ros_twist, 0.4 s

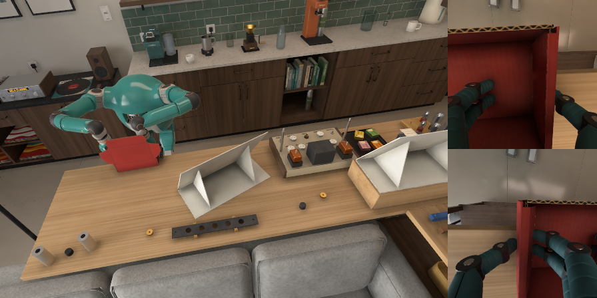R 539 -4 899, -2 12 -99, -26 96 12, 17, tips 0 -14 144, 12 21 147, -12 19 146. L 522 181 892, -1 5 -100, -7 100 5, 77, tips 0 47 145, 12 -47 147, -12 -47 147. Base. Camera 1511 638 1854, -73 -5 -68, 0 100 -7

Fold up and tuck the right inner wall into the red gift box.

right_twist: {linear: {x: 0.003, y: -0.006, z: 0.003}, angular: {x: 0.51, y: 0.07, z: 0.00}}
right_gripper: {position: 0.000}
right_thumb: {thumb_x: 0.000, thumb_y: 0.009, thumb_z: -0.003}
right_index: {index_x: 0.000, index_y: -0.009, index_z: -0.002}
right_middle: {middle_x: 0.000, middle_y: -0.009, middle_z: -0.004}
left_twist: {linear: {x: 0.000, y: 0.000, z: 0.000}, angular: {x: 0.00, y: 0.00, z: 0.00}}
left_gripper: {position: 0.077}
left_thumb: {thumb_x: 0.000, thumb_y: 0.000, thumb_z: 0.000}
left_index: {index_x: 0.000, index_y: 0.000, index_z: 0.000}
left_middle: {middle_x: 0.000, middle_y: 0.000, middle_z: 0.000}
cmd_vel: {linear: {x: 0.000, y: 0.000}, angular: {z: 0.000}}
